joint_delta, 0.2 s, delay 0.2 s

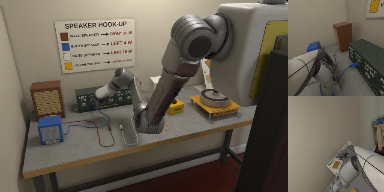R joints 16 58 15 138 -138 88 -66, 551 -313 461, 68 54 -50, 56 -82 -12, 104, tips 9 -10 133, 25 112 135, 7 113 135, -11 113 131. L joints 17 12 -2 85 -27 -88 104, 631 446 93, 36 2 -93, 7 -100 0, 13, tips 16 -30 122, 18 -72 124, 7 -47 79, -11 -44 71. Torso joints 922. Base. Camera -482 576 675, 85 -29 -43, -32 -95 1

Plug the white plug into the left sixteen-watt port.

R503500499499500501500500 L328510411685471538587501t500501500i500500500m500500500r500500500 T499 B500500500
